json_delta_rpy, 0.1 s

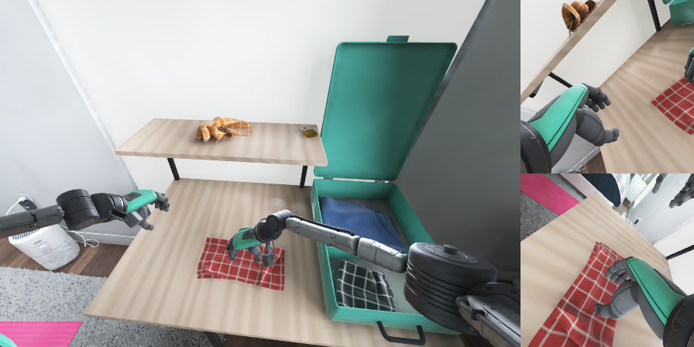R 427 96 43, 0 -1 -100, 5 100 -1, 58, tips 15 10 125, 21 84 125, 4 84 125, -12 84 122, -28 86 109. L 447 361 197, 15 -2 -99, -97 17 -15, 50, tips 14 -14 124, 21 -79 125, 3 -80 125, -13 -80 121, -28 -82 109. Base. Head 6 37. Camera 98 10 675, 77 8 -63, 11 -99 0

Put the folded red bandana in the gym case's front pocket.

{"right": {"position": {"x": 1.1, "y": 3.7, "z": -1.4}, "grip": 0.62}, "left": {"position": {"x": 2.3, "y": 3.0, "z": 5.1}, "rotation": {"roll": -0.3, "pitch": -0.8, "yaw": 1.3}}}
